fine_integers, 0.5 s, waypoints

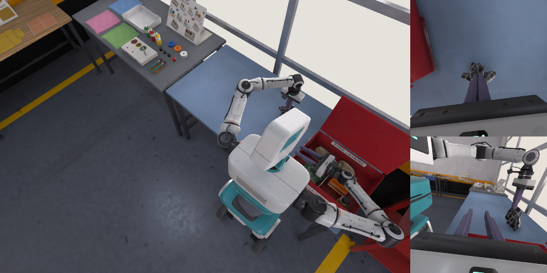R 347 -36 213, 3 98 -18, 100 -3 0, 36. L 587 196 164, 5 0 -100, -3 100 0, 3. Base. Camera -379 -138 1489, 30 39 -87, 69 -72 -8
34730,-3571,21338,-13600,-13246,-11394,3583,58682,19555,16440,-420,30948,-24,286,0,0,0

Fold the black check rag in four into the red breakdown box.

34720,-3563,21334,-13604,-13246,-11390,3583,55103,19032,24061,-4721,30579,30,534,-7,1,3
